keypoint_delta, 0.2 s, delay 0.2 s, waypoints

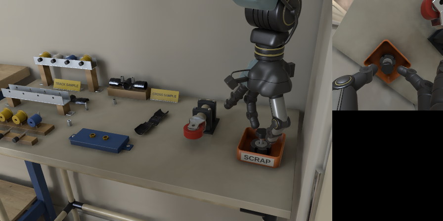R 204 426 659, 1 100 -1, -30 1 96, 46, tips 0 -36 176, 30 121 160, 0 33 178, -30 125 157. Camera 500, -3 49 87, 100 6 0

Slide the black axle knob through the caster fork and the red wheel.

R501506499496501510500500494t500502500i500504497m500499501r500499500
